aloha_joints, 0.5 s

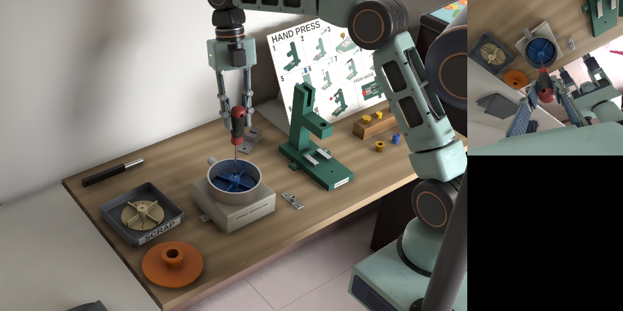R joints 2 37 22 68 -1 94 -144, 511 139 1047, -34 12 -93, -31 -95 0, 32. Torso joints 310. Base. Camera -466 935 1949, 61 -49 -63, -61 -79 3
[0.036, 0.649, 0.379, 1.185, -0.013, 1.643, -2.518, 0.23, 0.310, 0.000, 0.000, 0.000]

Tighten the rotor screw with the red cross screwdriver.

[0.110, 0.363, 0.239, 1.619, 0.305, 1.194, -1.725, 0.00, 0.310, 0.000, 0.000, 0.000]
